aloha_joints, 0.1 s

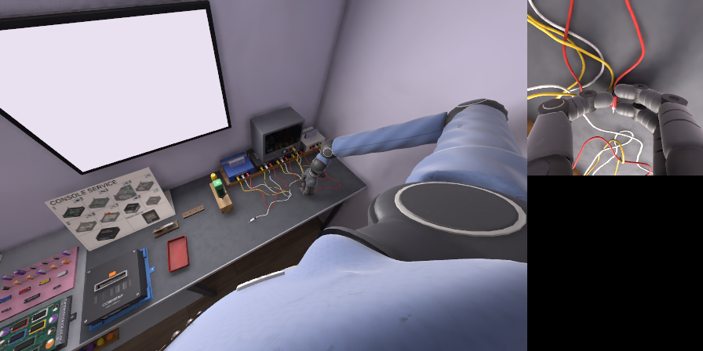R joints 58 76 -100 106 -41 -19 -48, 544 -559 11, 16 4 -99, -92 37 -13, 2, tips 0 -15 159, 15 9 160, -15 12 161. Torso joints 938. Base. Head -29 52. Camera 121 -47 927, 54 -29 -79, -48 -88 0
[1.016, 1.332, -1.751, 1.846, -0.721, -0.330, -0.829, 0.01, 0.000, -0.015, 0.159, 0.015, 0.009, 0.160, -0.015, 0.012, 0.161, 0.938, 0.000, 0.000, 0.000, -0.499, 0.901]

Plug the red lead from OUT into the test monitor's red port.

[1.034, 1.354, -1.730, 1.880, -0.757, -0.341, -0.790, 0.00, 0.000, 0.004, 0.147, 0.015, -0.005, 0.151, -0.015, -0.005, 0.151, 0.938, 0.000, 0.000, 0.000, -0.501, 0.900]
